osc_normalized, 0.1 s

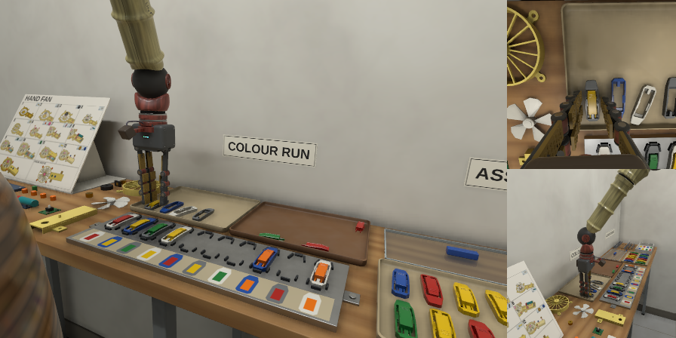R 623 233 31, 0 -1 -100, 3 -100 1, 31. Base. Camera 85 -257 267, 90 38 -22, 40 -92 4

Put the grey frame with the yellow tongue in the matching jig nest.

[0.000, 0.000, 0.000, 0.000, 0.000, 0.000, 0.53, 0.000, 0.000, 0.000]
